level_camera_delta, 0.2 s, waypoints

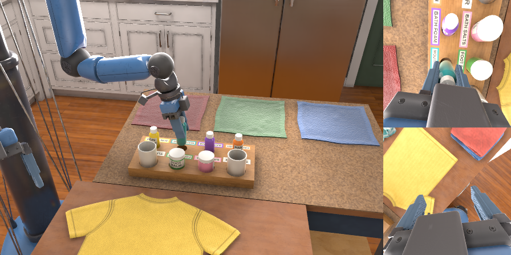R -359 500 501, 29 91 -31, -74 0 -67, 94. L -35 638 910, 25 97 -7, -26 0 -97, 31. Base. Camera 1541, 0 57 82, 100 1 0

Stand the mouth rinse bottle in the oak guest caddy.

R500500500 L499513500500500500497 B500500500
